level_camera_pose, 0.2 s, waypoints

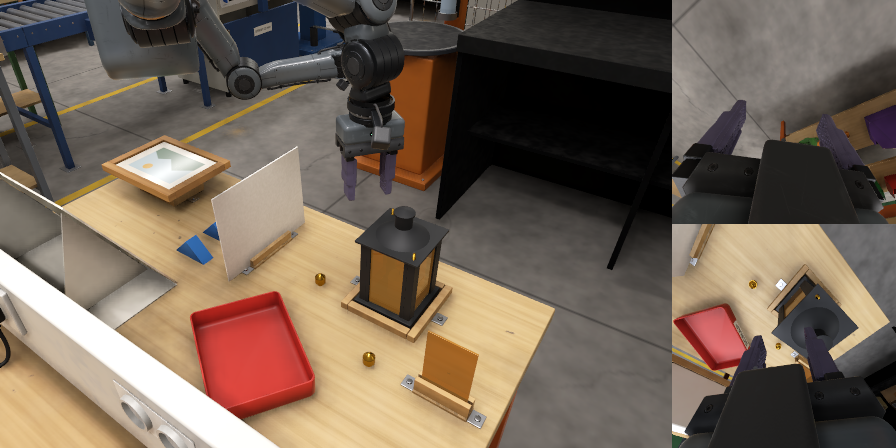R 49 446 708, 0 100 0, 96 0 29, 52. L 93 681 1463, 0 100 0, 25 0 -97, 94. Base. Camera 684, 0 59 81, 100 1 0
R512611427500600500596500529052 L523670616500600500525500403094 B500500500

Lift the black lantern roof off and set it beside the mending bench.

R523607424500600500596500527052
